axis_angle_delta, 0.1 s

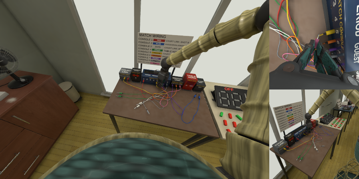R 756 -204 91, -1 0 -100, 75 -67 -1, 9. Base. Camera 129 4 697, 67 4 -74, 6 -100 0

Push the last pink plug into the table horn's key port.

position: -1.2 -6.1 0.0; rotation: -0.04 0.00 -1.00 11.5; gripper: 0.0
base: 0.0 0.0 0.0
